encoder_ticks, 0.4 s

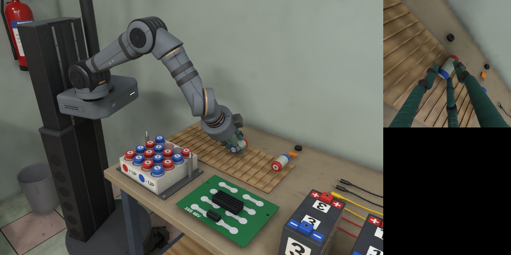R joints 53 -47 52 91 48 53 -50, 634 13 31, 22 61 -76, 26 71 65, 47. Torso joints 750. Base. Camera 816 -867 563, -33 82 -46, 93 37 0
2647,1518,2640,3085,2598,2653,1484,47,750,0,0,2048

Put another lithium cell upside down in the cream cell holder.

2647,1518,2643,3085,2600,2652,1483,28,750,0,0,2048
